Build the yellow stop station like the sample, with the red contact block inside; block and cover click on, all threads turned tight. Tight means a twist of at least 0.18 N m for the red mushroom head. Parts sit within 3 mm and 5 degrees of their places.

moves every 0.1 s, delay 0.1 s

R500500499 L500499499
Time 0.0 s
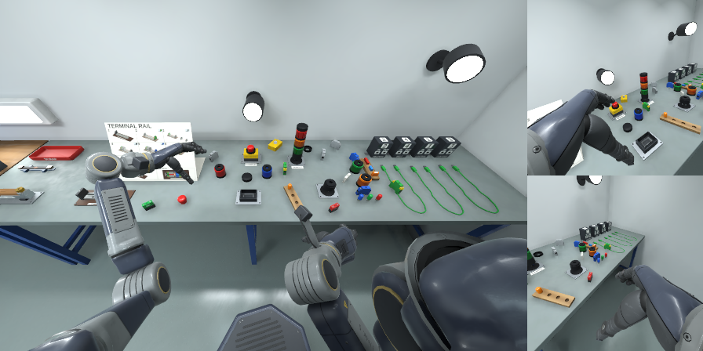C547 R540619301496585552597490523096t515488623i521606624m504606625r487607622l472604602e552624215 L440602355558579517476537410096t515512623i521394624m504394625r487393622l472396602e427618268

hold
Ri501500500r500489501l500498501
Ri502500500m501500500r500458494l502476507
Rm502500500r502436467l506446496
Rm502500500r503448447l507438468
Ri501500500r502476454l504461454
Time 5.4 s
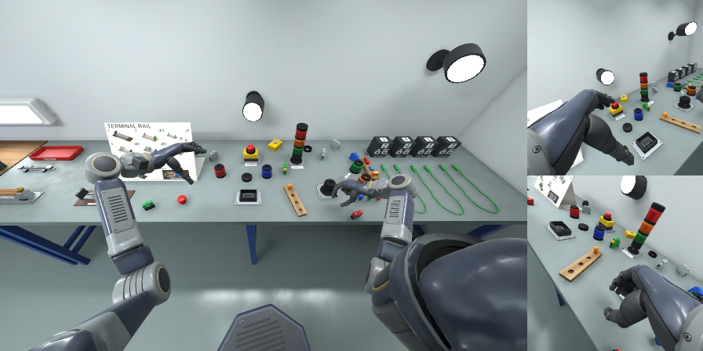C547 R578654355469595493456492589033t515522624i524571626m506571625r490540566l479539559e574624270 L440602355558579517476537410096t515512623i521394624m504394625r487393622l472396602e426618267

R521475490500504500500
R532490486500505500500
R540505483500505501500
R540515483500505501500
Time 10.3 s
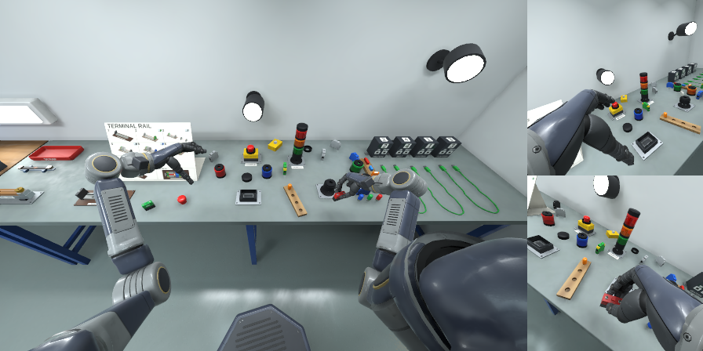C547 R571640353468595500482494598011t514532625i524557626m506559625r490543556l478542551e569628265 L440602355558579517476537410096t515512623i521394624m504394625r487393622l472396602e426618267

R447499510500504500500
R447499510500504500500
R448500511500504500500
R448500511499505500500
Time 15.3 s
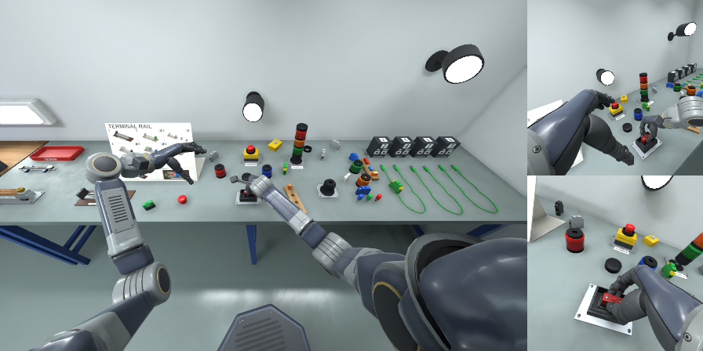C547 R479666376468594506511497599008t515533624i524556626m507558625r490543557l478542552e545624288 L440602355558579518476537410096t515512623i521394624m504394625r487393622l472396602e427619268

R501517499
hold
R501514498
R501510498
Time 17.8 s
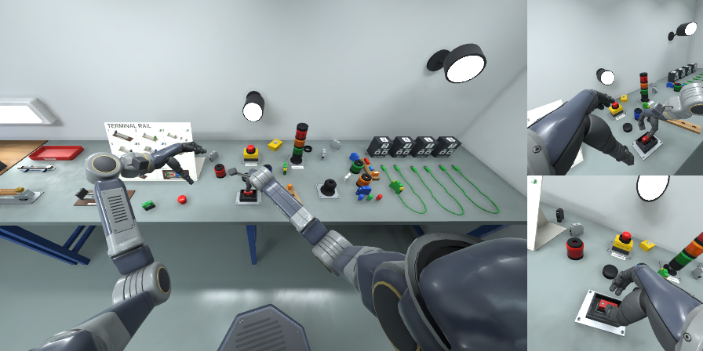C547 R479653375468595505512498599024t515529624i523568625m507568624r490540565l479539559e545623289 L440602355558579517476537410096t515512623i521394624m504394625r487393622l472396602e427618267

R500473499
R501487499
hold
hold
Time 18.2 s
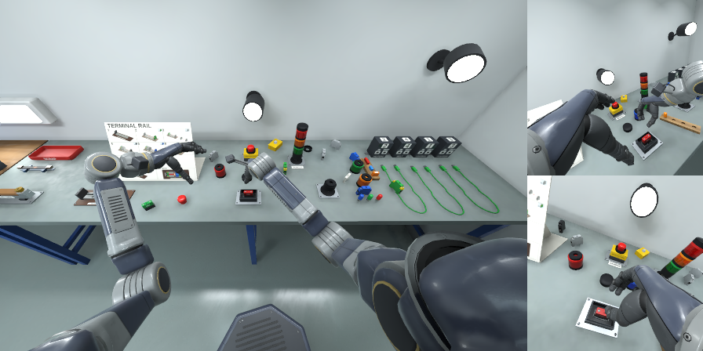C547 R479640375469595505512498599027t515526624i524568625m507568625r490540566l479539559e546620293 L440602355558579517476537410096t515512623i521394624m504394625r487393622l472396602e427618267

hold
hold
hold
R500500499
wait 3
B501499497
B505498489
B511496478
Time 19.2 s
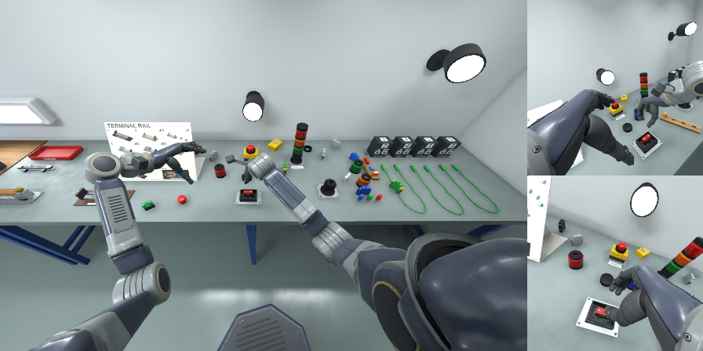C547 R479641375469595505511498599027t515526624i524568625m507568625r490540566l479539559e546620293 L440602355558579517476537410096t515512623i521394624m504394625r487393622l472396602e427618267

B517494467
B522492458
B526489449
B529487441
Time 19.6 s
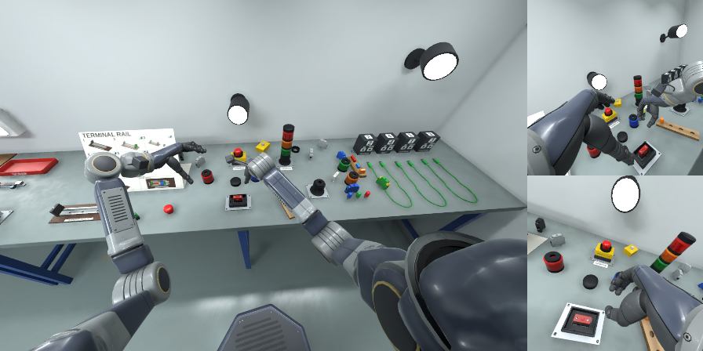C547 R479641375469595505512498599027t515526624i524568625m507568625r490540566l479539559e546620294 L440602355559579517476537410096t515512623i521394624m504394625r487393622l472396602e427618268

B532486434
B535485428
B537484424
B538483422
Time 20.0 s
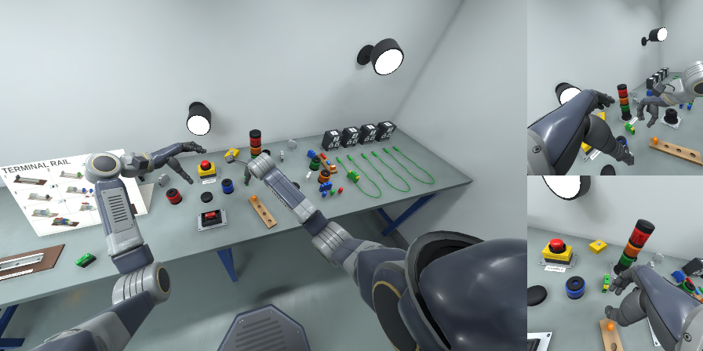C547 R479641375469595505511498599027t515526624i524568625m507568625r490540566l479539559e546620293 L440602355558579517476537410096t515512623i521394624m504394625r487393622l472396602e427618268

B538483422
B537483422
B536484424
B535485428
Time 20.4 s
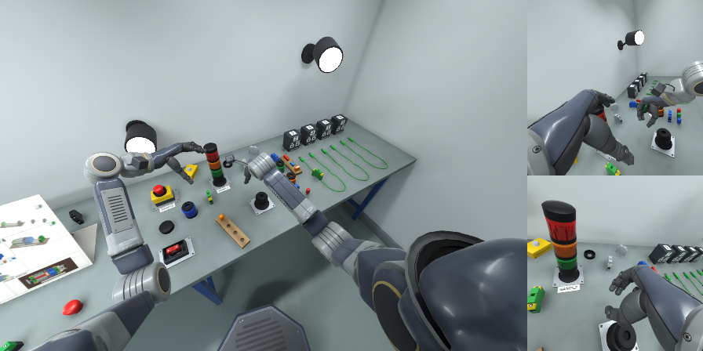C547 R479641374469595505511498599027t515526624i524568625m507568625r490540566l479539559e546620292 L440602355558579517476537410096t515512623i521394624m504394625r487393622l472396602e427618267

B533486434
B530487440
B525489448
B521492457
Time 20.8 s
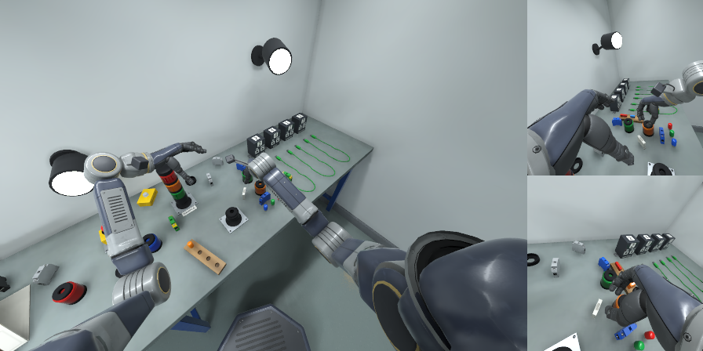C547 R479641374468595505511498599027t515526624i524568625m507568625r490540566l479539559e546620292 L440602354558579517476537410096t515512623i521394624m504394625r487393622l472396602e427618267

B516494467
B511496477
B506498488
hold
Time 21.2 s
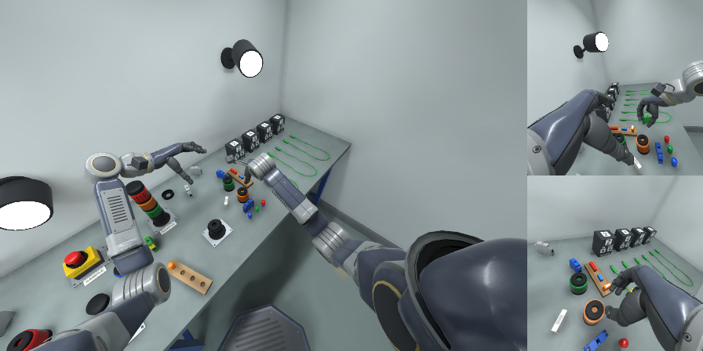C547 R479641374468595505511499599027t515526624i524568625m507568625r490540566l479539559e545620292 L440602354558579517476537410096t515512623i521394624m504394625r487393622l472396602e427618266

hold
hold
hold
hold
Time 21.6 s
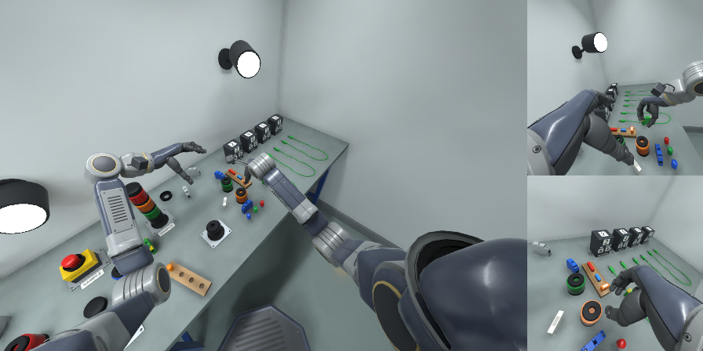C547 R479641375469595505511498599027t515526624i524568625m507568625r490540566l479539559e546620293 L440602355558579517476537410096t515512623i521394624m504394625r487393622l472396602e427619267

hold
Lr500502500
Li501500500m501500500r500520501l501508504
Li502500500m502500500r501552487l503537506
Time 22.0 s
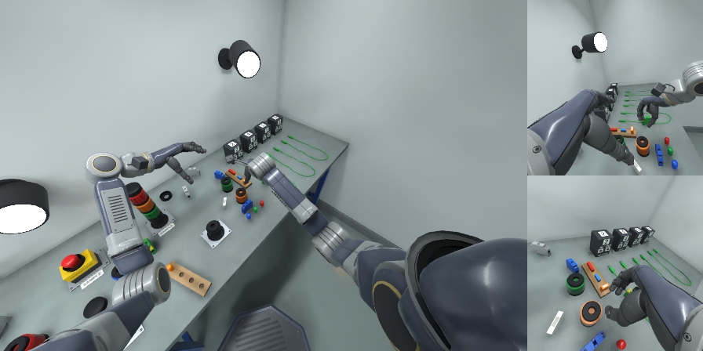C547 R479641375468595505511498599027t515526624i524568625m507568625r490540566l479539559e545620293 L440602355558579517476537410096t515512623i521394624m504394625r487393622l472396602e427618267

Lr502563458l507561486
Li502500500r502544447l507556457
Lr502516459l505528452
Lr501502485l501504470
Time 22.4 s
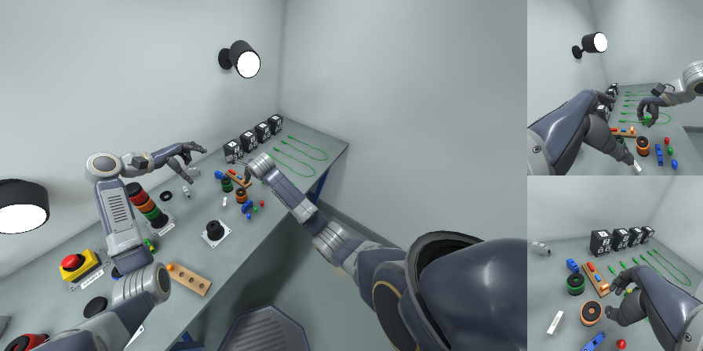C547 R479641375469595505511498599027t515526624i524568625m507568625r490540566l479539559e545620293 L440602355558579517476537410096t515512623i523395624m506394625r489459585l478457591e427618267

Ll500499493
L499500497500499500500t500496501i500507501m500504500r500500497l500500498
L492504491499495500500t500488501i500514501m500512500
L483509484498489500500t500489501m500512500
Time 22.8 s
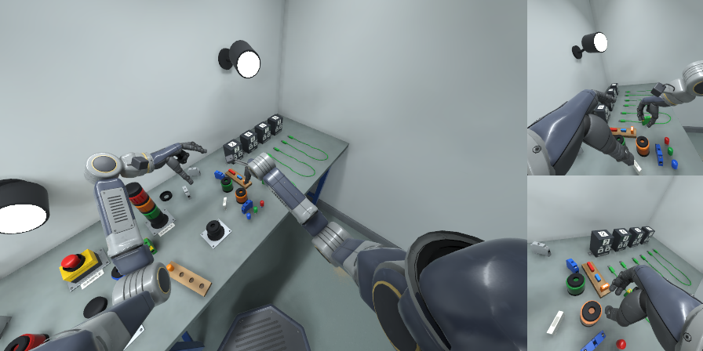C547 R479641375469595505511498599027t515526624i524568625m507568625r490540566l479539559e545620293 L440602354558579518477537410096t515512623i524396625m506394625r490461569l479461562e427619267

L475513477497485501500t500494500i500504500m500510500
L471514473497483501500t500495500i500502500
L471515472496482500500t500489501i500506500m500505500r500499499l500499499
L472516471496482499500t500497500i500502500m500501500r500499500
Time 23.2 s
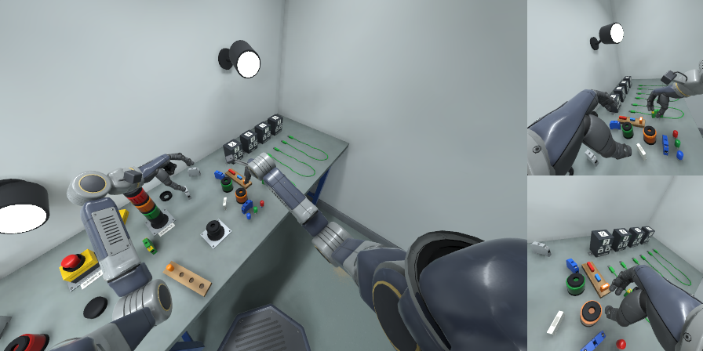C547 R479641375468595505511498599027t515526624i524568625m507568625r490540566l479539559e545620293 L429608346553581526496534406079t515501624i524407626m506407625r490460566l479461560e429625257

L473516468496481499500
L475515465496481500500i500497500
L478515462497482500500
L479515459497482499500
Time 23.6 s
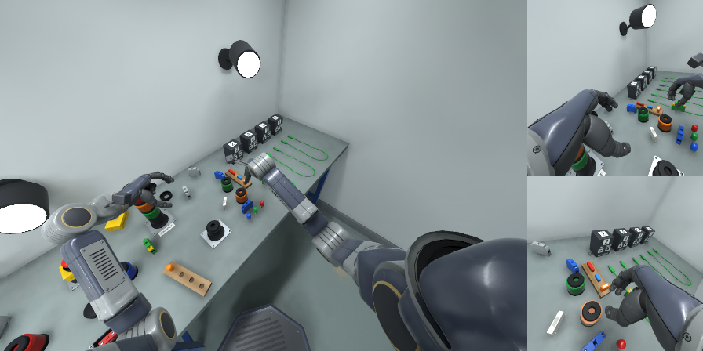C547 R479641375469595505511498599027t515526624i524568625m507568625r490540566l479539559e546620293 L417615333545582536523528407073t515497624i524409626m506409625r490459566l478460559e434631243

L481515455496482498500
L482515453496482498500
L483515453497482498500
L483514455497482498500
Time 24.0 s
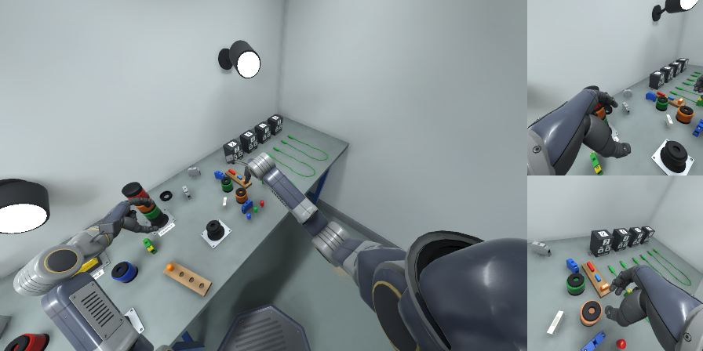C547 R479641375469595505511498599027t515526624i524568625m507568625r490540566l479539559e545620293 L407622315536583543549523416074t515498624i524409626m506409625r490459566l478460559e443634226

L480513464497482498500
L476513475497482498500
L471514487498482497500
L467514497498481497500
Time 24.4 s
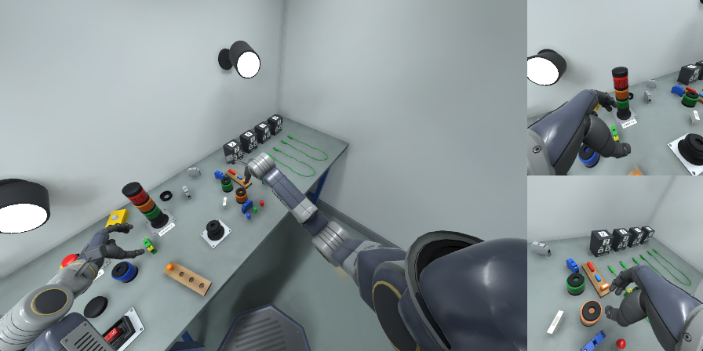C547 R479641375468595505511498599027t515526624i524568625m507568625r490540566l479539559e545620294 L397628300526584548571518432074t515498624i524409626m506409625r490459566l478460559e451632214

L464513508498481497500
L461512517498482497500
L459511524499482497500
L459510529499483497500
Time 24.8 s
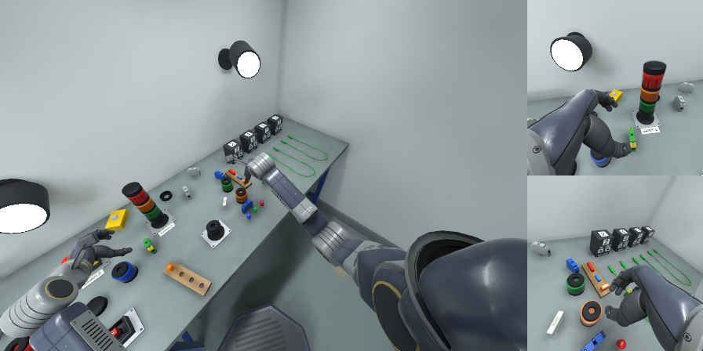C547 R479641375469595505511498599027t515526624i524568625m507568625r490540566l479539559e545620294 L381634303516584552588512454074t515498624i524409626m506409625r490459566l478460559e447633220

L460509533499484498500
L461509535500485498500
L462510536500485498500
L463511536500485498500
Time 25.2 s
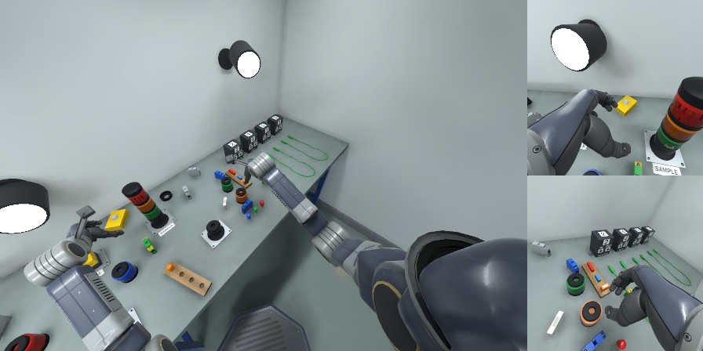C547 R479641375469595505511498599027t515526624i524568625m507568625r490540566l479539559e545620293 L363638317507584554597507476074t515498624i524409626m506409625r490459566l478460559e437633235

L463512536500484498500
L463515535500483497500
L466520533501483497500
L470524529501483497500
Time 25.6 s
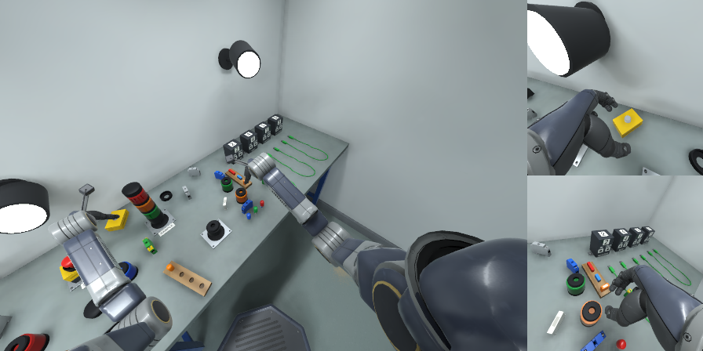C547 R479641375469595505511498599027t515526624i524568625m507568625r490540566l479539559e546620293 L346644333498584554600502500074t515498624i524409626m506409625r490459566l478460559e428627252

L480525520501485498500
L491523510501489499500
L498514503
hold
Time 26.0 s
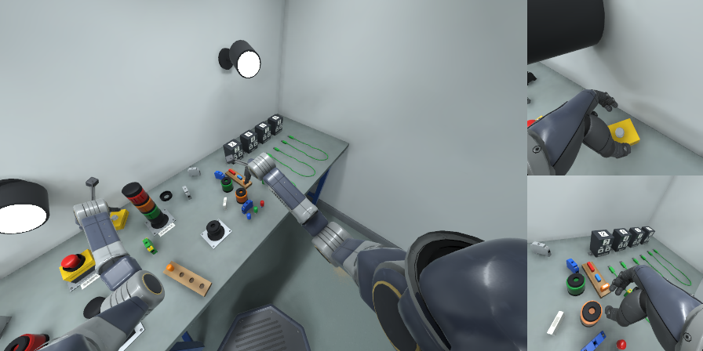C547 R479641375469595505511498599027t515526624i524568625m507568625r490540566l479539559e546620293 L336655342490584554598498521074t515498624i524409626m506409625r490459566l478460559e423620263

L501499499
hold
hold
hold
L501498498
